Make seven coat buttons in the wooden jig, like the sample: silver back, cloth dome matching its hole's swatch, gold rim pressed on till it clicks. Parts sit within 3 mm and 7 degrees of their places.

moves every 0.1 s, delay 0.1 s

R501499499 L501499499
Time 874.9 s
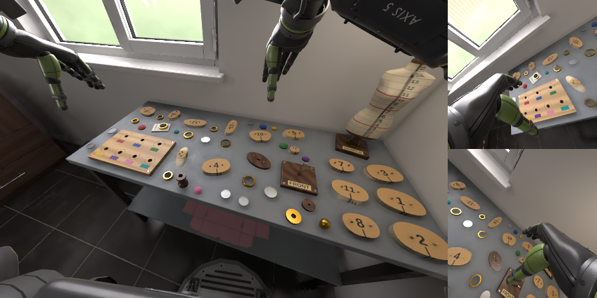C544 R530538348500600500513500599096t515488623i521606624m504606625r487607622l472604602e591517290 L410542344501600500488500401096t515512623i521394624m504394625r487393622l472396602e375542272 E507545

R501496499 L501496499
R501489499e499491500 L501489499e500491500
R501481498e500482500 L501480498e500483500
R501476498e499477500 L501475498e500478500
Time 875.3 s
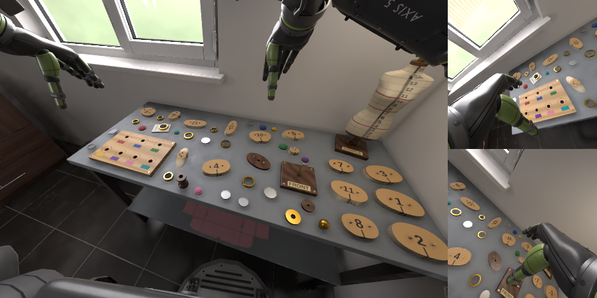C544 R530537348500600500513500599096t515488623i521606624m504606625r487607622l472604602e591518290 L410541344501600500488500401096t515512623i521394624m504394625r487393622l472396602e375543272 E507545

R501475499e498477500 L501474499e501478501
R501477499e499479500 L501476499e501479501
R501482499e500482501 L501482499e499482499
R501489499e502486501 L501489499e498486496
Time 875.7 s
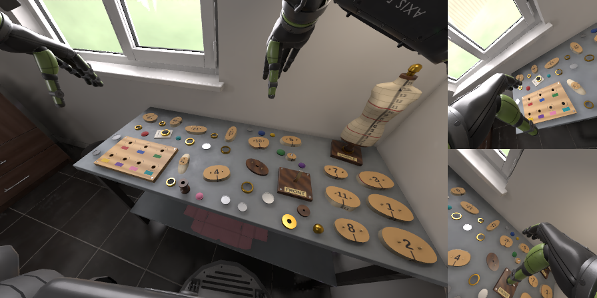C544 R530537348500600500513500599096t515488623i521606624m504606625r487607622l472604602e591517290 L410540344501600500488500401096t515512623i521394624m504394625r487393622l472396602e376543272 E507545

hold
hold
hold
hold
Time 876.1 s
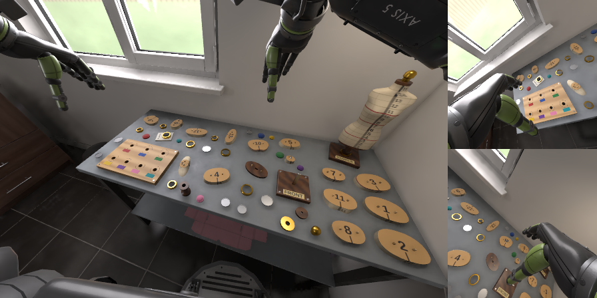C544 R530539348500600500513500599096t515488623i521606624m504606625r487607622l472604602e591517290 L410543344501600500488500401096t515512623i521394624m504394625r487393622l472396602e375543271 E507545

hold
B500502499
B499510498
B498520496
B497531494
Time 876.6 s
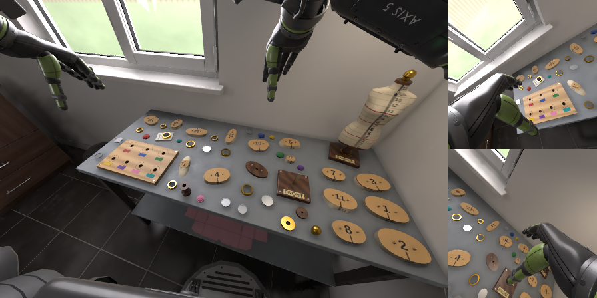C544 R530538348500600500513500599096t515488623i521606624m504606625r487607622l472604602e590517290 L410542344500600500488500401096t515512623i521394624m504394625r487393622l472396602e374543271 E507545

B497540492
B496548490
B496552489
B495555488
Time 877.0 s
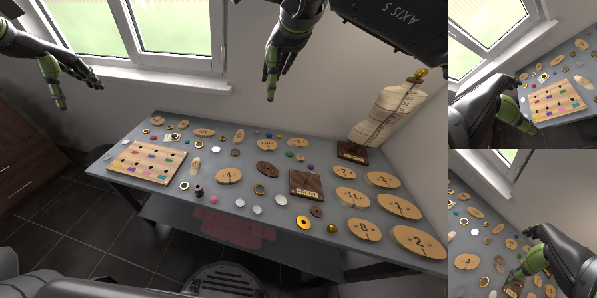C544 R530538348500600500513500599096t515488623i521606624m504606625r487607622l472604602e590517290 L409542344501600500488500401096t515512623i521394624m504394625r487393622l472396602e374543271 E507545

B495557488
B496555488
B496552489
B496548490
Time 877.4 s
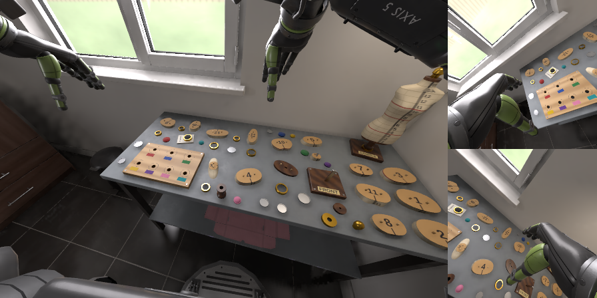C544 R530538348500600500513500599096t515488623i521606624m504606625r487607622l472604602e592517290 L410542344501600500488500401096t515512623i521394624m504394625r487393622l472396602e375543272 E507545

B497541491
B497532493
B498523495
B499512498
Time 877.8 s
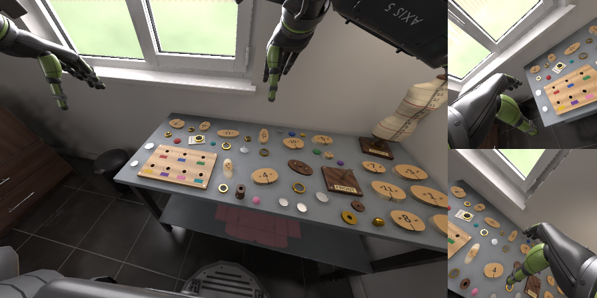C544 R531538348500600500513500599096t515488623i521606624m504606625r487607622l472604602e593517290 L411542344501600500488500401096t515512623i521394624m504394625r487393622l472396602e376542272 E507545

hold
hold
hold
hold
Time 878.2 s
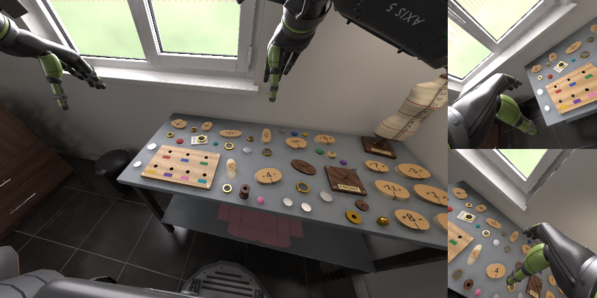C544 R531538348500600500513500599096t515488623i521606624m504606625r487607622l472604602e592517290 L411542344501600500488500401096t515512623i521394624m504394625r487393622l472396602e375542272 E507545

hold
hold
hold
hold
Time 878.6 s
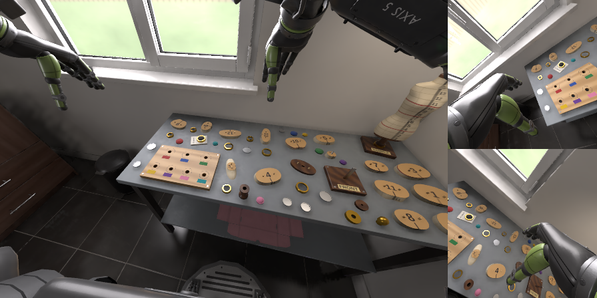C544 R530538348500600500513500599096t515488623i521606624m504606625r487607622l472604602e591517290 L410542344501600500488500401096t515512623i521394624m504394625r487393622l472396602e375543271 E507545

hold
Rr500499500
Ri501500500m501500500r500480501l501492504 L500499499
Ri502500500m502500500r501448487l503463506
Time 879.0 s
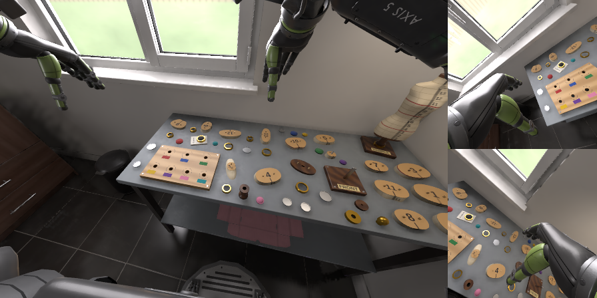C544 R530538348500600500513500599096t515488623i521606624m504606625r487606622l472604602e591517290 L410542344501600500488500401096t515512623i521394624m504394625r487393622l472396602e375542271 E507545

Ri502500500r502438457l507439486
Rr502459447l506447460
Rr502486461l505474456
Rr501499488l500496474
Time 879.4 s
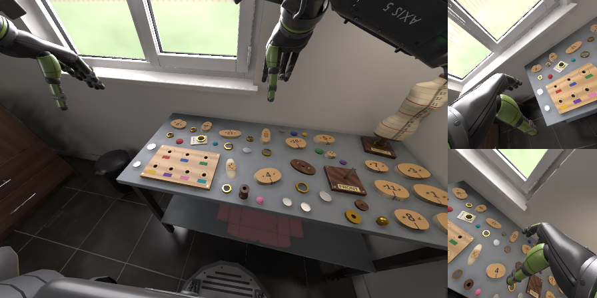C544 R530538348500600500513500599096t515488623i523605624m506606625r489541583l478543589e591517290 L410542344501600500488500401096t515512623i521394624m504394625r487393622l472396602e375543271 E507545

Rr500500498l500500492
R501501498t500505501i500493501m500494500r500500497l500501495
R502509497500497500500t500512501i500485501m500488500
R504520495500494500500t500513501i501486501m500488500
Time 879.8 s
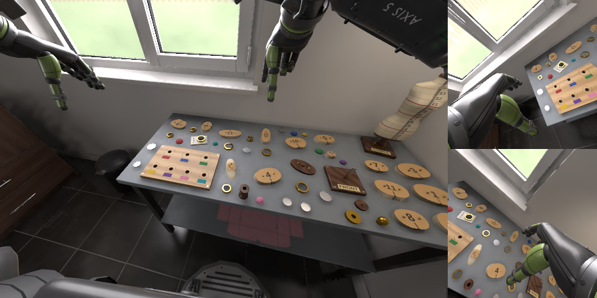C544 R530539347500600500513500599096t515489623i523604625m506605625r490540569l479539563e592517290 L410542344501600500488500401096t515512623i521394624m504394625r487393622l472396602e375543271 E507545

R506532493500493500500t500513500i501489500m500488500
R508542492500492500500t500512500i500489500m500488500
R509548490500491501500t500513500i500489500m500488500
R509551489500491501500t500512500i500490500m500488500
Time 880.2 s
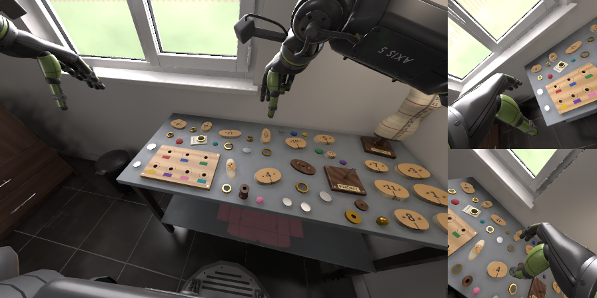C544 R532552345501600500503500600067t515506624i524586626m506589625r490540566l479539560e599525289 L410542344501600500488500401096t515512623i521394624m504394625r487393622l472396602e375543271 E507545

R510551488500491500500t500504500i500495500m501495500
R510551487500491500500t500503500i500497500m501495500
R511550487500491501500t500499500m500499500
R512552486500491501500t500508499i500495499m500495499r500501499l500500499
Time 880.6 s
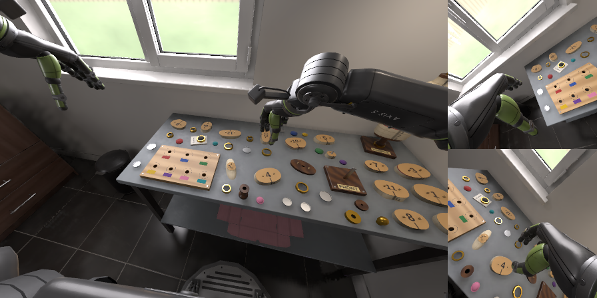C544 R536575341500600500489500599048t515515624i524577626m507578625r490540566l479539560e609539286 L410542344501600500488500401096t515512623i521394624m504394625r487393622l472396602e375543271 E507545

R513550485500491500500t500502500i500499500m500499500r500501500
R514549484500491500500t500508499i500496499m500495499r500500499
R515548482500491500500t500498500i500502500m500501500r500500501
R518546478500491500500e520518473
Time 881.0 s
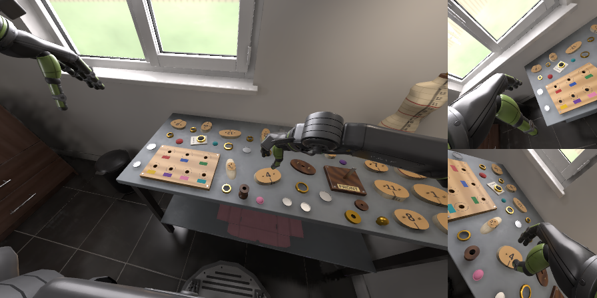C544 R541598335500600500475500597040t515520624i524574625m506575625r490541566l478539559e618552279 L410542344501600500488500401096t515512623i521394624m504394625r487393622l472396602e375543271 E507545

R523538473500491501500l500500501
R527529469500491501500
R528519468500491500500 L501498498
R525511471500492500500
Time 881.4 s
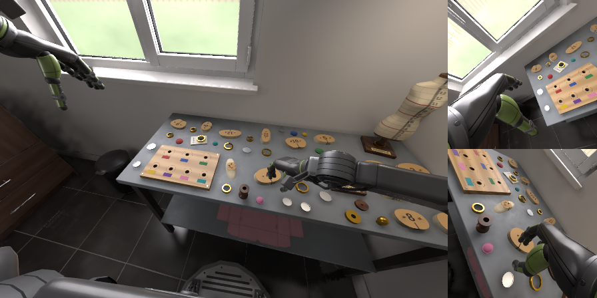C544 R551616323500600500461500592043t515518624i524575625m506576625r490540566l478539560e627558264 L410542344501600500488500401096t515512623i521394624m504394625r487393622l472396602e375543271 E507545

R517509479500494500500
R509509488500496500500
R504506495
hold
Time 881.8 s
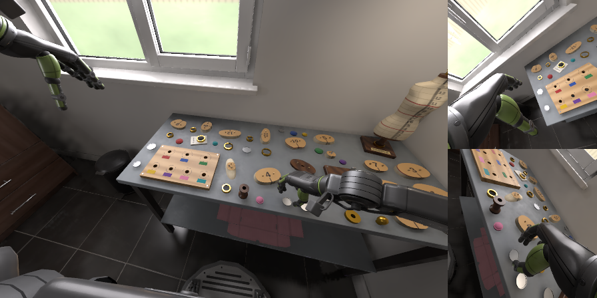C544 R558621315500600500453500588043t515518624i524575625m506576625r490540566l478539560e633559251 L410542344501600500488500401096t515512623i521394624m504394625r487393622l472396602e375543272 E507545

hold
hold
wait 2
R501498500
hold
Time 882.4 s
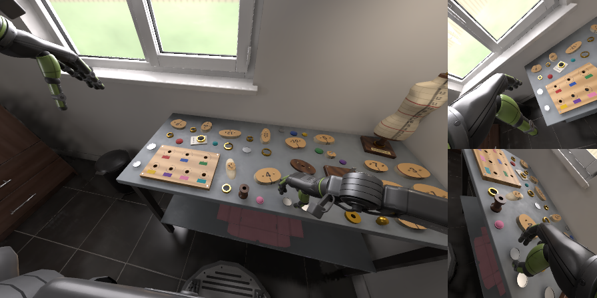C544 R559621314500600500453500588043t515518624i524575625m506576625r490540566l478539560e633559250 L410542344501600500488500401096t515512623i521394624m504394625r487393622l472396602e375543272 E507545

hold
hold
R501508501
R501516502
R501516501
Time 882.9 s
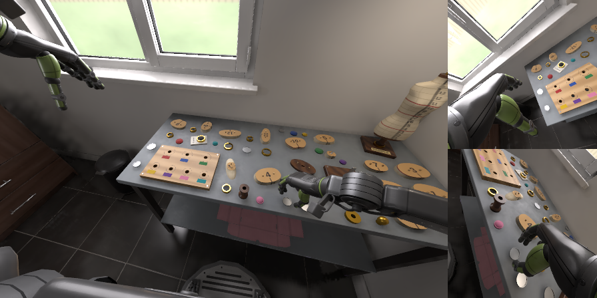C544 R559622315500600500453500588043t515518624i524575625m506576625r490540566l478539560e633559250 L410542344501600500488500401096t515512623i521394624m504394625r487393622l472396602e375543272 E507545

R501511500
R500505499
R500501499
hold
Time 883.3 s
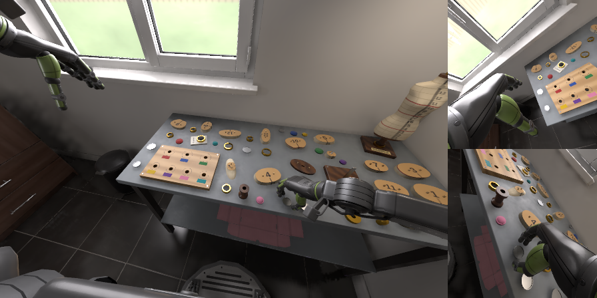C544 R559628315500600500452500588043t515518624i524575625m506576625r490540566l478539560e632561251 L410542344501600500488500401096t515512623i521394624m504394625r487393622l472396602e375543272 E507545

hold
R501500499
R501502499
R501503500
R500504500
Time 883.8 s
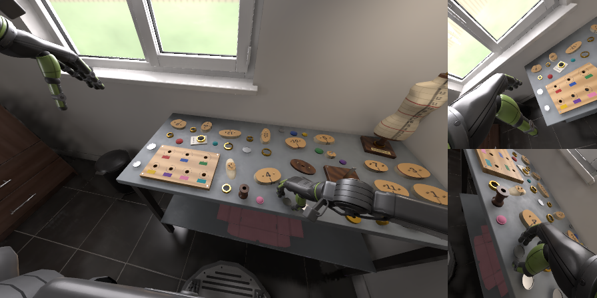C544 R559628315500600500453500588043t515518624i524575625m506576625r490540566l478539560e632562251 L410542344501600500488500401096t515512623i521394624m504394625r487393622l472396602e375543272 E507545

R500505499
R500499499
hold
hold
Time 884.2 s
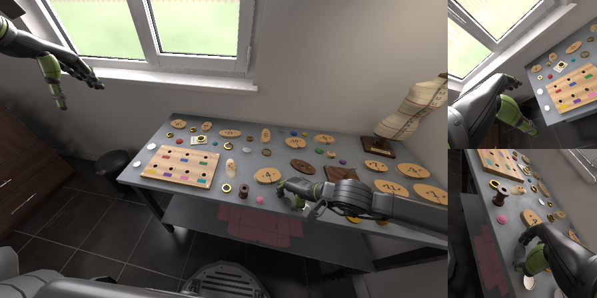C544 R559629315500600500453500588043t515517624i524576625m506576625r490540566l478539560e632562251 L410542344501600500488500401096t515512623i521394624m504394625r487393622l472396602e375543272 E507545

R501500500
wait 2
Rt500501500
R501499499t500505500i500496500m500496500
hold
Ri500496500m500496500
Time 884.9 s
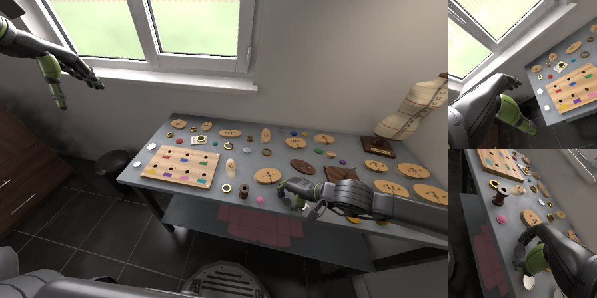C544 R559629315500600500453500588039t515520624i524574625m506574625r490540566l478539560e632562251 L410542344501600500488500401096t515512623i521394624m504394625r487393622l472396602e375543272 E507545

R500499499t500503500i500496500m500496500
Rt500503500i500496500m500496500
Ri500496500m500496500
Rt499503500i500496500m500496500
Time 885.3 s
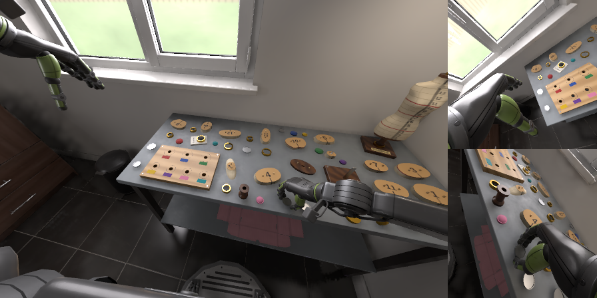C544 R559629315500600500453500588030t516524624i524569625m506569625r490540566l478539560e632562251 L410542344501600500488500401096t515512623i521394624m504394625r487393622l472396602e375543272 E507545

Rt499503500i500496500m500496500
Rt500499500i500496500m500501500
Rt501505499i499498499m500498499r500500499l501500499
Rt501512497i499496498m500495498r500500497l501500497
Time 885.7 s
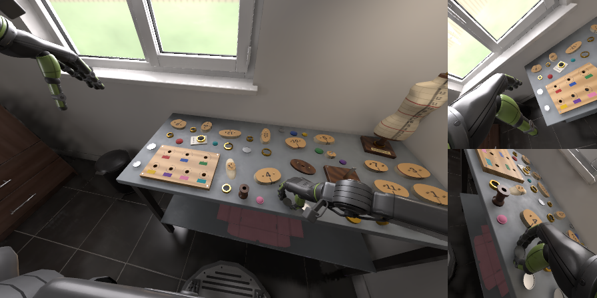C544 R559629315500600500453500588028t515523624i524565625m506567625r490540566l478539560e632562251 L410542344501600500488500401096t515512623i521394624m504394625r487393622l472396602e375543272 E507545

R500493499t502516496i499495498m500494498
R500485500t501511498i499496499m500495499r500500497l501500497
R498475501500499500500i499495499r500500497l501500498
R492467502t501510498r500500497l500500498
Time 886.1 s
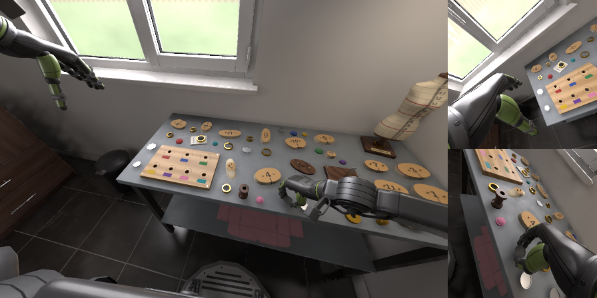C544 R559625315500600500452500588026t515526624i523566625m507567625r490540563l479539557e632561251 L410542344501600500488500401096t515512623i521394624m504394625r487393622l472396602e375543272 E507545

R480466506500498500500t501511498m499494498r500500497l500500498
R468469510r500500497l500500498
R459480514499498500500i499494499l500501498
R453491516499497500500t500512497r500501497l500501498e474497552
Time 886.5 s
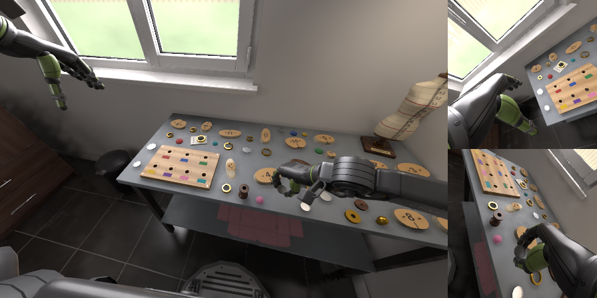C544 R548611318500600500450500587026t516526624i523566625m506566625r491540559l479540554e630557259 L410542344501600500488500401096t515512623i521394624m504394625r487393622l472396602e375543272 E507545

R450497516500497500500l500501498e468498552
R451499515501498500500i500493498m500494497
R451499515501498500500t501513496m500493497r499501499l500501499
R451498515500498501500t501515496i499492498
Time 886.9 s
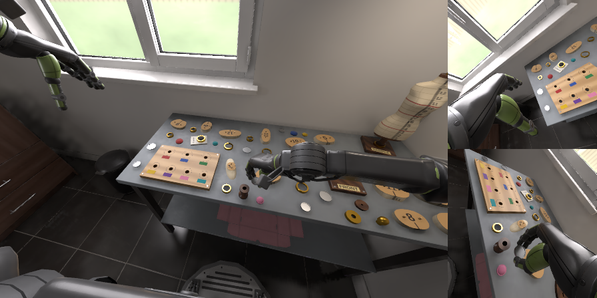C544 R527610325500600500447501585025t515526624i524566625m506566625r491541557l479541552e616557281 L410542344501600500488500401096t515512623i521394624m504394625r487393622l472396602e375543271 E507545

R451499515500498501500r499501499
R451499515501498500500r500502499
R451499515501498500500
R452499515501497501500
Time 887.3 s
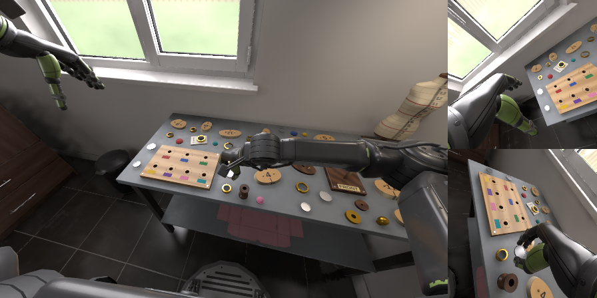C544 R504610333500600499444501583025t515526624i524566625m506566625r490543556l478542551e597558297 L410542344501600500488500401096t515512623i521394624m504394625r487393622l472396602e375542271 E507545

R452499515
R452499516501498501500
R452500516501498500500
R452502515501497500500
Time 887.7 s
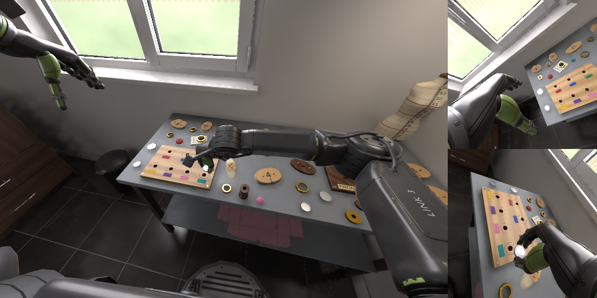C544 R483610340500600499441500581025t515526624i524566625m506566625r490543556l478542551e576559305 L410542344501600500488500401096t515512623i521394624m504394625r487393622l472396602e375542271 E507545

R458505513
R466508511501498501500
R478510508
R489509504500499501500
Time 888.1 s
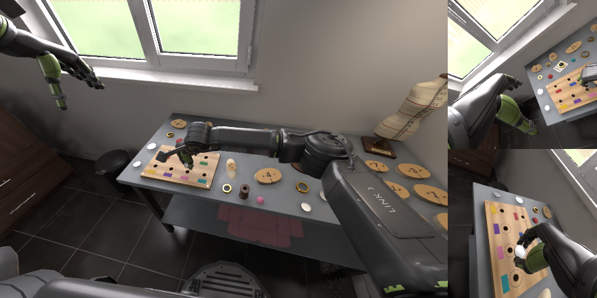C544 R465613345500600500438501579025t515526624i524566625m506566625r490543556l478542551e557560307 L410542344501600500488500401096t515512623i521394624m504394625r487393622l472396602e376542271 E507545

R496505502
hold
R502499499501500500500
hold
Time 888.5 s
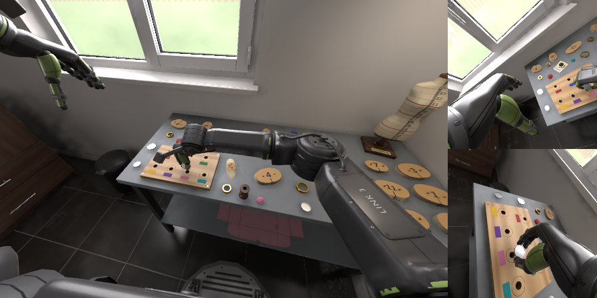C544 R463615346500600499438500578025t515526624i524566625m506566625r490543556l478542551e553562307 L410542344501600500488500401096t515512623i521394624m504394625r487393622l472396602e375542271 E507545

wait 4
R501498499
Rt500515496
hold
hold
